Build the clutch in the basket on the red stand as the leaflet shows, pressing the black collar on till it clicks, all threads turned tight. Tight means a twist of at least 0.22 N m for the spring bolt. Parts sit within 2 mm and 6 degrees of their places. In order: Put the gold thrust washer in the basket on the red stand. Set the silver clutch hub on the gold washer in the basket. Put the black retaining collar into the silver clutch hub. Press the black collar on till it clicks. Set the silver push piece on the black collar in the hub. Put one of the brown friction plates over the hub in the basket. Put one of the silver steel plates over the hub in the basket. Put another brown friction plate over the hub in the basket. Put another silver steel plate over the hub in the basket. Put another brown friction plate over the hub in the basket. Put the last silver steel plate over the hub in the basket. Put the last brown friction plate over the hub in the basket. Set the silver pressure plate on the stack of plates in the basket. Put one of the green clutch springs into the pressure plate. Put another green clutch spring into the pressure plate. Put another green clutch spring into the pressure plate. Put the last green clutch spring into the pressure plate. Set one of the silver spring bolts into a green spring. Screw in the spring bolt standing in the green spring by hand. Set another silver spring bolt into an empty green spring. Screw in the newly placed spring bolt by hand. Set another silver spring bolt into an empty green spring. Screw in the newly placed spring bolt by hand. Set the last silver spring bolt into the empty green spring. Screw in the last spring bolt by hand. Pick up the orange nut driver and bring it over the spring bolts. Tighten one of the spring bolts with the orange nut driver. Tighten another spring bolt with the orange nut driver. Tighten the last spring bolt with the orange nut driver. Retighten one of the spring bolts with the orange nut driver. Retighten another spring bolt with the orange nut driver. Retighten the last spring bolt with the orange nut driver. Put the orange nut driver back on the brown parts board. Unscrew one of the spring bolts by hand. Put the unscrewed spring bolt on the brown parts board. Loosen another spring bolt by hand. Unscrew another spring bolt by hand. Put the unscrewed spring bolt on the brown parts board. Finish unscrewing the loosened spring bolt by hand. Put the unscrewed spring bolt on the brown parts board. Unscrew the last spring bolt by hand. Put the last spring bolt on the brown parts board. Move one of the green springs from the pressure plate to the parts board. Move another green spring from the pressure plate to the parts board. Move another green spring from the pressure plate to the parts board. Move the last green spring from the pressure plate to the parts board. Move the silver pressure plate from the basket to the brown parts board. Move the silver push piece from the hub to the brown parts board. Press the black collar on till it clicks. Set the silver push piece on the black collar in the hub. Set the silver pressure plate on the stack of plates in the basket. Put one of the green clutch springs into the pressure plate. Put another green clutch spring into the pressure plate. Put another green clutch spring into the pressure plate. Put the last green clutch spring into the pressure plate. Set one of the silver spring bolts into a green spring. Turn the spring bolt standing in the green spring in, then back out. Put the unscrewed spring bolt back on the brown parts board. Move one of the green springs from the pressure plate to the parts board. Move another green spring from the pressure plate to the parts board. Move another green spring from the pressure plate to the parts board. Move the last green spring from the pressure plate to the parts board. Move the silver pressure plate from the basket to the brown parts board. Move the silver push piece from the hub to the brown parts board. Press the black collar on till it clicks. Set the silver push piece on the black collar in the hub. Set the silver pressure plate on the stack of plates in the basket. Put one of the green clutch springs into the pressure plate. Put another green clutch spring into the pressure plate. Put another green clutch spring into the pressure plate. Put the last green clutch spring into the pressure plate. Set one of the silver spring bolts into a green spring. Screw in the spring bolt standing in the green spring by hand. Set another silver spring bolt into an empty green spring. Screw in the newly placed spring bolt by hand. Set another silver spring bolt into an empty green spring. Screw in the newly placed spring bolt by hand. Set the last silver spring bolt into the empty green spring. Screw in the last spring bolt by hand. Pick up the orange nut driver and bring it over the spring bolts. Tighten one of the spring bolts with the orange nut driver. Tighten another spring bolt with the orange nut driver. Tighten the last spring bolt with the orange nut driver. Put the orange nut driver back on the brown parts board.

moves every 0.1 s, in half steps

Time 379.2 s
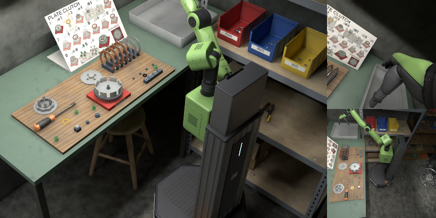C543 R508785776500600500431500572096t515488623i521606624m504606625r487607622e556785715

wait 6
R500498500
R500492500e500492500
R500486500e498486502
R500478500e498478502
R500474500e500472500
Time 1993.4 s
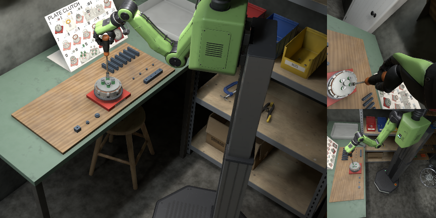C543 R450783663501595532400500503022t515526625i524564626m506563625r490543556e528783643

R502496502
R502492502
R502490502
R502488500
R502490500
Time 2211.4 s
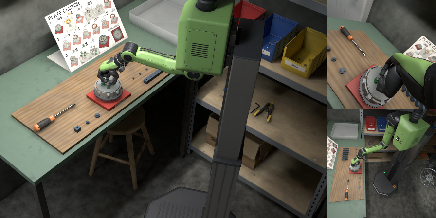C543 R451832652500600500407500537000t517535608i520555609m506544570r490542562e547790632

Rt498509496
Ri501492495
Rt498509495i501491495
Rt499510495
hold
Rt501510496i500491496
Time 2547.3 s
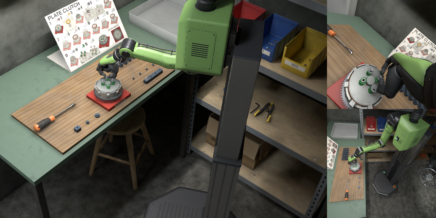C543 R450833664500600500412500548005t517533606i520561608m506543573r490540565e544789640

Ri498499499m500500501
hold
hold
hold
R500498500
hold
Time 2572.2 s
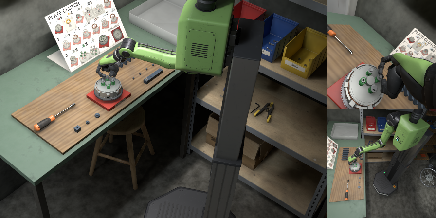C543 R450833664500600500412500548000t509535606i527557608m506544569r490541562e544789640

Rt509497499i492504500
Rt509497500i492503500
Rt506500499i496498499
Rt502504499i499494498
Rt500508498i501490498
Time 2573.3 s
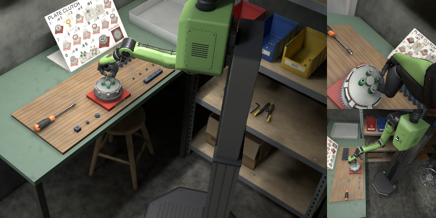C543 R450832664500600500412500548000t516535607i520556608m506544569r490541562e544789640

Rt498509496
hold
Rt500509497i499492496
Rt502507498i499493497
Rt500504499i500496498
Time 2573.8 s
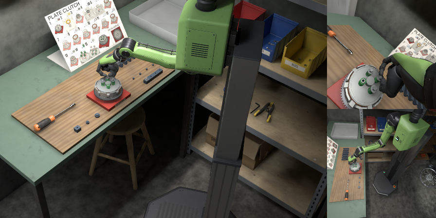C543 R450832664500600500412500548000t512537607i524554609m506544569r490541562e544789640

Rt497499499i503500499
Rt495497499i503502499
Rt498497500i502504500
Rt503497500i498505500
Rt508497500i494504500
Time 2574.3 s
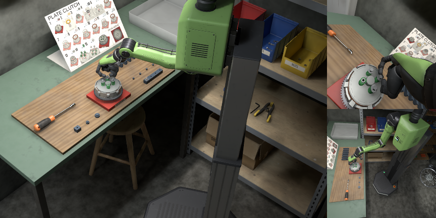C543 R450833664500600500412500548001t509535607i527558608m506544569r490541562e544789640

Rt508497500i492503500
Rt499500500i501500500
Rt499500500i500501500m500499503r500499503
Rt502499500i498502500m500499505r500499504
Rt504500500i495501500
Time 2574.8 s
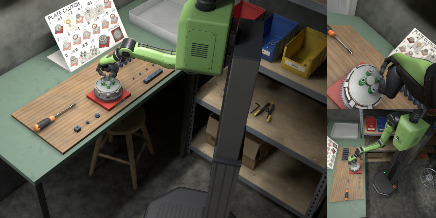C543 R450833664500600500412500548004t515533606i522561608m506543572r490540564e544789640

Ri497500500
Ri498499500
hold
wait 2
R500498500
hold
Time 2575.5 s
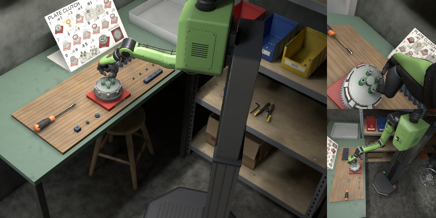C543 R450833664500600500412500548004t517533606i518561608m506543574r490540566e544789640

R500498500
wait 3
Rt500504500i501495500
hold
Ri501495500
Rt500498500i500495500
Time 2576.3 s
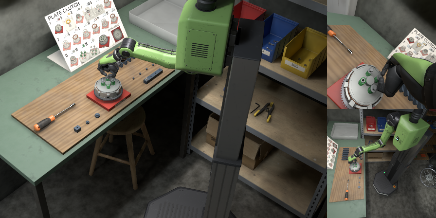C543 R450832664500600500412500548000t517536607i519557608m506543574r490540566e544789640

Rt500499499i500498499
Rt501502497i501497497m500500498r500500498
R502500498500500498500m500500497r500500497
R502500498m500500497
Rt500505498i500495498m500500497r500500497
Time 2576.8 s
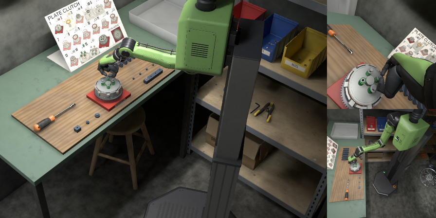C543 R450833664501600500412501548000t518535606i519556607m506543572r490540563e544789640

Ri500494498m500500497r500500497
Rm500500497
Ri501494497m500500497r500501497
Rt501505498m500500497
Rm500500497r500501497
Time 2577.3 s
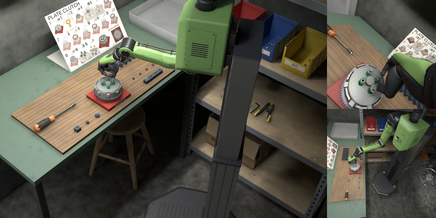C543 R450832664500600500412500548000t517535606i519556608m507543567r490541559e544789640

hold
Rm500501497r500501498
hold
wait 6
Rt501503498i501498498m500500501r500500501
Rt500498500i500504500m500500502r500499502
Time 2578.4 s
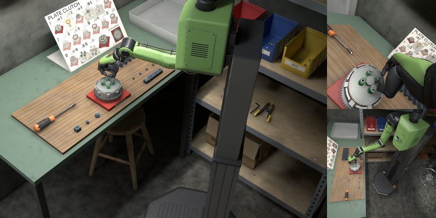C543 R450832664501600500412500548000t517535606i519556608m507544563r490543556e544789640

Ri500505500m500500503r500499503
Rm500500503
Rt501498500r500500502
Ri499500500m500500502
Rt501500500r500500502
Rt500503499i500496499m500500502
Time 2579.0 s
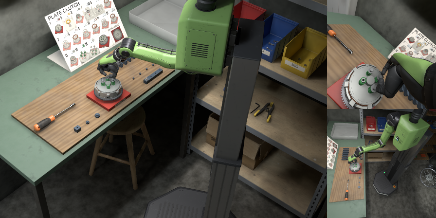C543 R450833664501600500412501548004t518533606i518560608m507544568r490542561e544789640

Rt500506498i501492498
Rt500508498i501490498
Rt499507499i501492498
Rt499507498m500500501r500500501
Ri502492496
Rt498507496
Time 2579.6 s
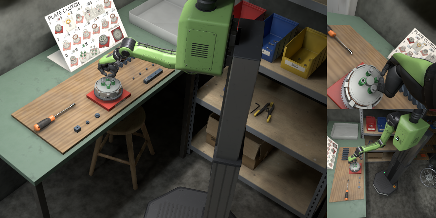C543 R450832664500600500412500548000t517536607i519556609m507544569r490542562e544789640

Rt498508496i503492496
Rt498508496
Rt499508497i501492496
Rt500509497i500491496
hold
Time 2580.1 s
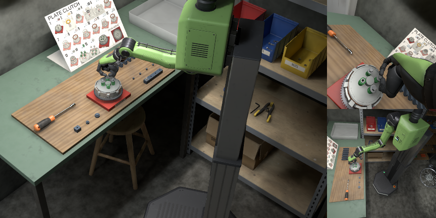C543 R450832664500600500412500548000t513537607i524555609m507544570r490542562e544789640

Rt497501499i502498499
Rt496498499i502502499
Rt496497499i502503499
Rt500497500i500504500
Rt505497500i496504500
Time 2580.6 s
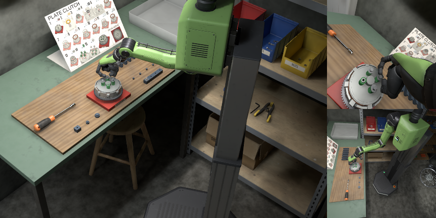C543 R450833664501600500412501548000t508536606i528556608m507544570r490542562e544789640

Rt508497500i492504500
Rt508498500i492503500
Rt505500500i495499500
Rt503504499i499494499
Rt501508498i501490498
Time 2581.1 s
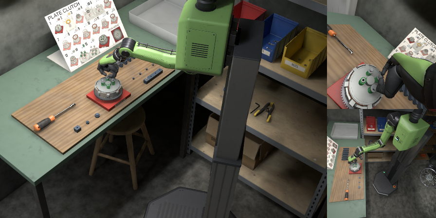C543 R450833664501600500412500548002t518534606i518558608m507544570r490542562e544789640

Rt499508498i501491497
R500500500
Ri502492496
Rt498507497
hold
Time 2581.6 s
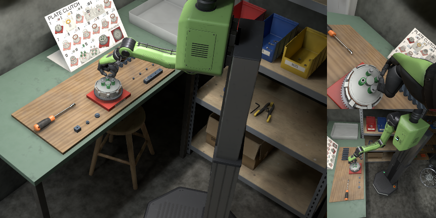C543 R450832664500600500412500548000t516536607i519556609m507544570r490542562e544789640

Rt498508496i502492496
Rt498509496
Ri502491496
hold
Rt498501499i502498499
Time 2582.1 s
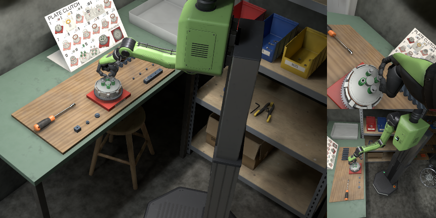C543 R450832664500600500412500548000t512537607i525554609m507544570r490542562e544789640

Rt496499499i502500499
Rt495498499i502502499
Rt498497500i502503500
Rt503497500i498504500
Rt508497500i494505500
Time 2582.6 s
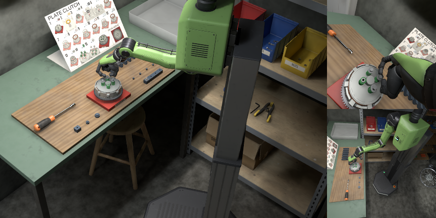C543 R450833664501600500412501548001t510534606i526558608m507544570r490542562e544789640

Rt509498500i491503500
Ri494501500
Rt503503499i497496499
Rt501506498i500492498
Rt501508498i502490498
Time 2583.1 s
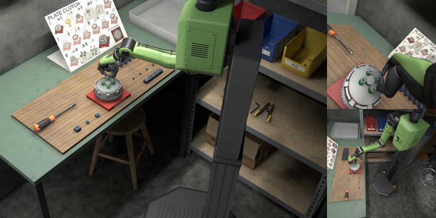C543 R450832664500600500412500548000t518535605i519556608m507544570r490542562e544789640

Rt499507498i501492497
hold
Rt498507497i501492496
Rt498507497i502492496
Rt498508496i503492496
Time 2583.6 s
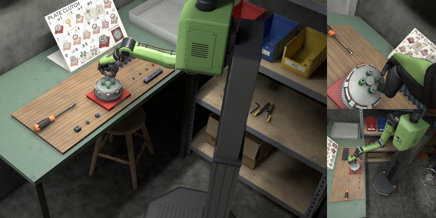C543 R450832664500600500412500548000t516536607i519556609m507544570r490542562e544789640

hold
Rt499508496i502492496
Rt500508497i500492496
Rt501508497i499492496
Rt498499501i502500500
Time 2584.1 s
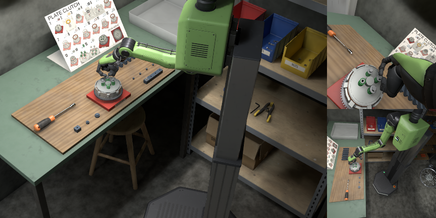C543 R450832664500600500412500548000t511540605i525553608m507544570r490542562e544789640

Rt496496501i503502500
Rt497495501i503503500
Rt501496500i500504500
Rt506497499i495505500
Rt509497500i492504500
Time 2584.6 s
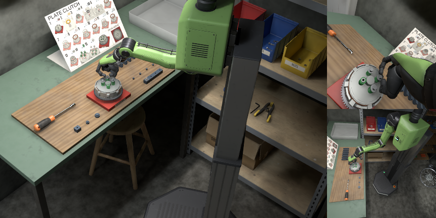C543 R450833664501600500412501548002t512534606i524559608m507544570r490542562e544789640

Rt508498500i493502500
Rt505501499i496498499
Rt502505498i499493498
Rt501508498i501490498
Rt499507499i501491498
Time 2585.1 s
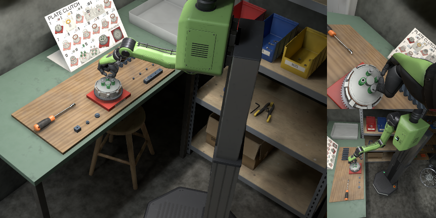C543 R450832664500600500412500548000t519535606i519556608m507544570r490542562e544789640

hold
Rt498507497
Ri502493496
Rt498508496
Rt498508496i503492496
Rt498508496
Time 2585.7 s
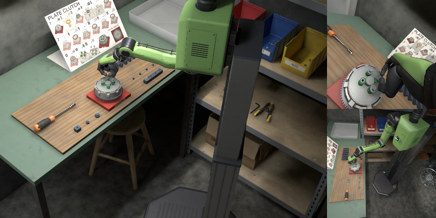C543 R450832664500600500412500548000t515536607i521556609m507544570r490542562e544789640

Rt499509497
Ri499492496
Rt497501499i502498499
Rt496499499i504500499
Rt495498499i503502499
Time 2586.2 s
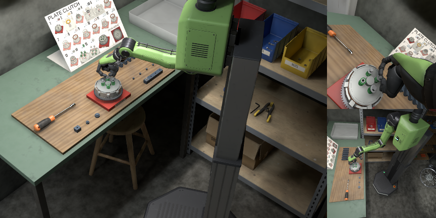C543 R450832664501600500412500548000t510538606i526554608m507544570r490542562e544789640

Rt498497500i501503500
Rt504497500i497504500
Rt508497500i493504500
Rt509498500i492503500
Rt506500500i494500500
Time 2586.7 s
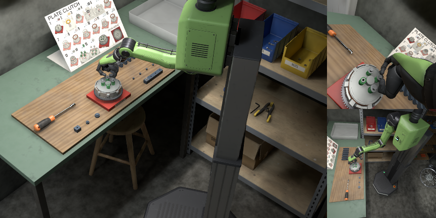C543 R450833664501600500412501548004t515533606i521560608m507544570r490542562e544789640

Rt503503499i498495499
Rt501507498i501491498
Rt501508497i502491497
Rt499507498i501492497
Rt498507497
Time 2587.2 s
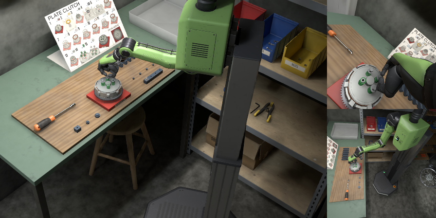C543 R450832664500600500412500548000t518536606i518556609m507544570r490542562e544789640

Ri502492496
Rt498507496
Rt498508496
Ri501492496
Rt499508497i501491496
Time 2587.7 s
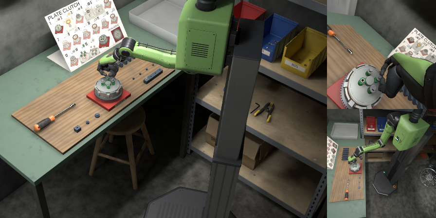C543 R450832664500600500412500548000t514537606i522556609m507544570r490542562e544789640

Rt500509497
hold
Rt497499499i502500499
Rt496497500i503502500
Rt497496500i503503500
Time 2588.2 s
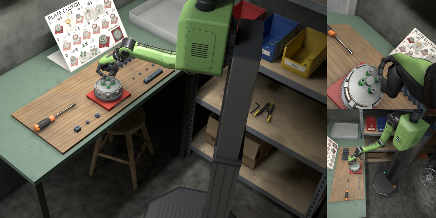C543 R450833664501600500412501548000t509537606i527555608m507544570r490542562e544789640

Rt501496500i499504500
Rt507497500i495504500
Rt510497500i492503500
Rt508499500i493501500
Rt504502499i496497499
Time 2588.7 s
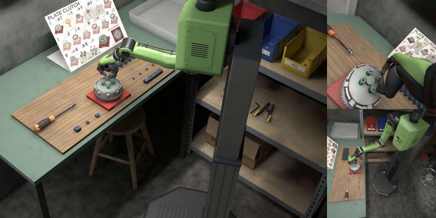C543 R450833664501600500412500548004t518533606i519560608m507544570r490542562e544789640

Rt501506498i500493498
Rt500508498i501490497
Rt499507498
Ri501493497
Rt499507497i502493496
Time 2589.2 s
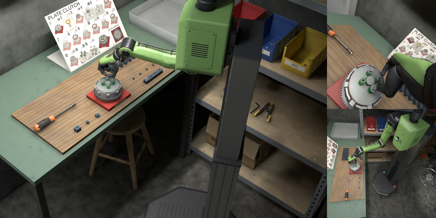C543 R450832664500600500412500548000t518536606i519556608m507544570r490542562e544789640

Rt498507497
hold
Rt497508496i502492496
Rt498508497
Rt498509497
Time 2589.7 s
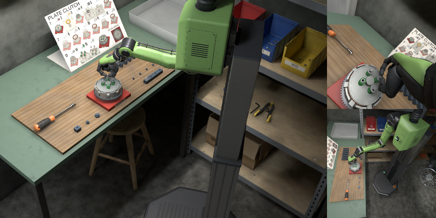C543 R450832664500600500412500548000t514537607i523555608m507544570r490542562e544789640

Ri499491496
Rt496501499i502498499
Rt495498499i504501499
hold
Rt500497500i501504500
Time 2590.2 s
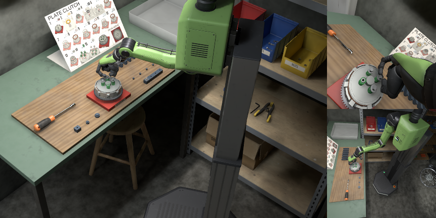C543 R450833664501600500412501548000t508536606i527556608m507544570r490542562e544789640

Rt505497500i496504501
Rt509497500i493504500
Rt508498500i492503500
Rt505500499i495499499
Rt502504499i499494499
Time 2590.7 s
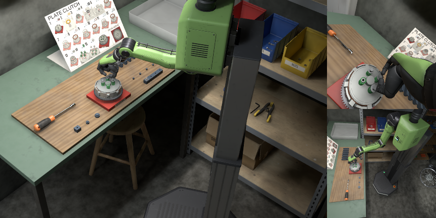C543 R450833664501600500412500548003t518533605i518559608m507544570r490542562e544789640

Rt501508498i501490498
Rt499508498i501491497
hold
Ri502493496
Rt499507497i502492496
Rt498507496
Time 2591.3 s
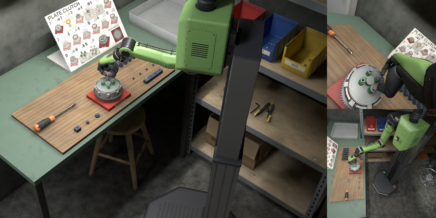C543 R450832664500600500412500548000t517536607i520556608m507544570r490542562e544789640

Rt498508496i502492496
Rt498508496
Rt499508497i501492497
Rt500509497i500491497
Rt498501500i503497500
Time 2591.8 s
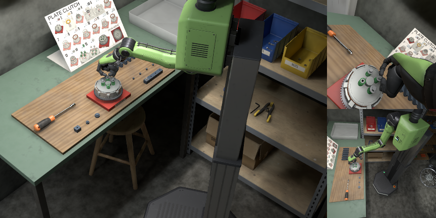C543 R450832664500600500412500548000t511538607i524554609m507544570r490542562e544789640

Rt497499499i504500499
Rt496497499i503502499
Rt498497500i502503500
Rt503497500i498504500
Rt508497500i494504500
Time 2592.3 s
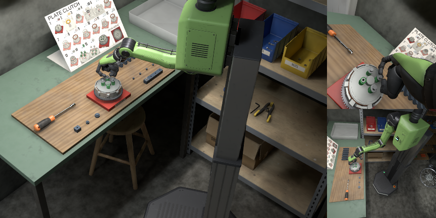C543 R450833664501600500412501548001t510535606i526558608m507544570r490542562e544789640

Rt509497500i491504500
Rt507499500i494501500
Rt503502499i497496499
Rt501506499i500491498
Rt500508498i501490497
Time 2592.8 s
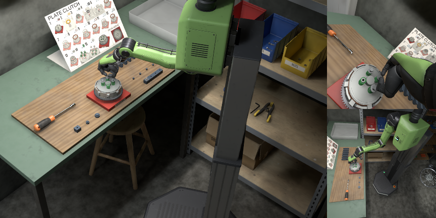C543 R450832664500600500412500548000t518535605i519556608m507544570r490542562e544789640

Rt499507498
hold
Rt498507497i502493496
hold
Rt498508497i503492496
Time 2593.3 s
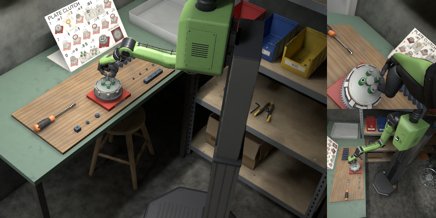C543 R450832664500600500412500548000t516536606i520556608m507544570r490542562e544789640

hold
Rt498508497
Ri499491496
Rt499509496
Rt496501499i502499499
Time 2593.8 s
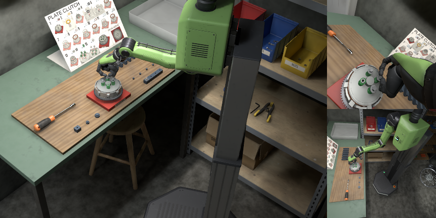C543 R450832664500600500412500548000t512537607i524554609m507544570r490542562e544789640

Rt495499499i504502499
Rt496498499
Rt500497500i500504500
Rt506497500i495504500
Rt509497500i492504500
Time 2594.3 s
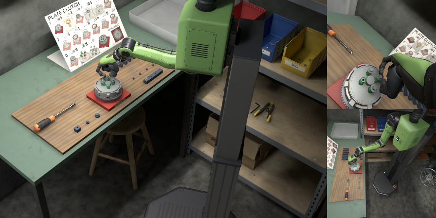C543 R450833664501600500412501548002t512534606i524559608m507544570r490542562e544789640

Rt508498500i493502500
Rt505501499i496498499
Rt502505499i499493499
Rt501508498i501490498
Rt499507498
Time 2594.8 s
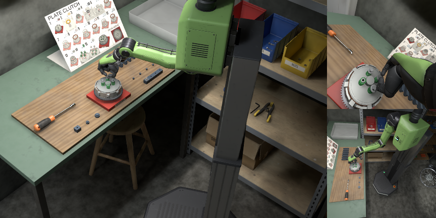C543 R450832664500600500412500548000t518535606i519556608m507544570r490542562e544789640

Ri501493497
Rt498507497i502493496
Ri502492496
Rt498508496
Rt498508496i502492496
Rt499508496
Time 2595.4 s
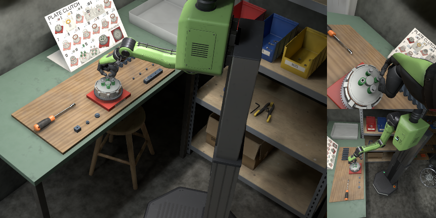C543 R450832664500600500412500548000t514536606i521556608m507544570r490542562e544789640

Rt499509497i501492497
Ri500491496
Rt498501500i503498500
Rt497497500i504501500
Rt497496500i503503500
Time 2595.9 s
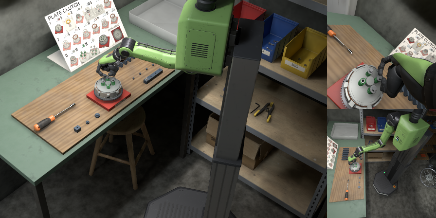C543 R450832664501600500412500548000t509537606i527555608m507544570r490542562e544789640

Rt499496500i501504500
Rt504497500i497504500
Rt508497500i493504500
Rt509498500i492503500
Rt506500499i494500499
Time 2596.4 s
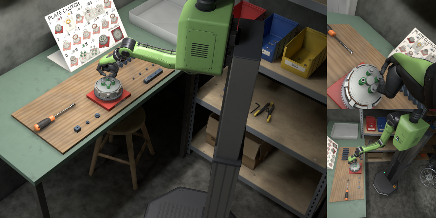C543 R450833664501600500412501548004t517533606i520560608m507544570r490542562e544789640

Rt503503499i498495499
Rt501507498i501491497
Rt500508498i501490497
Rt499506498
Rt498507498i501493497
Rt498507497i502493496
